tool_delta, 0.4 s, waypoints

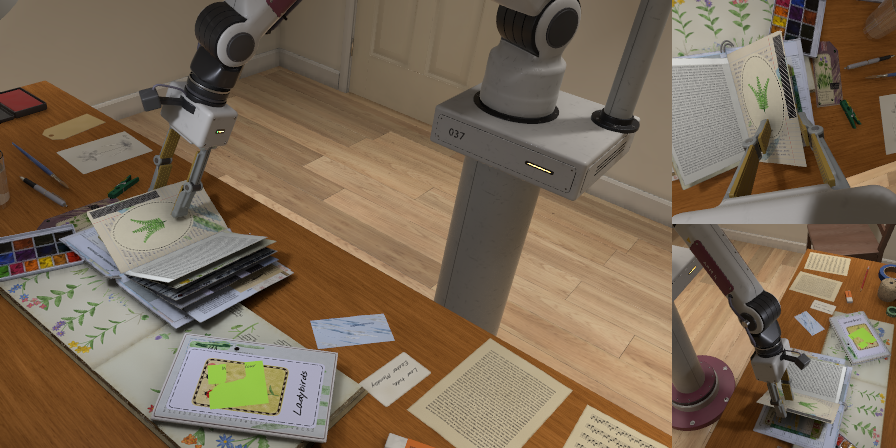R -220 578 887, -33 94 -8, -73 -20 65, 47. Camera 650, 4 57 82, 100 -8 0

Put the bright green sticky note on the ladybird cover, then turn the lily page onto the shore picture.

R509540480504500501512
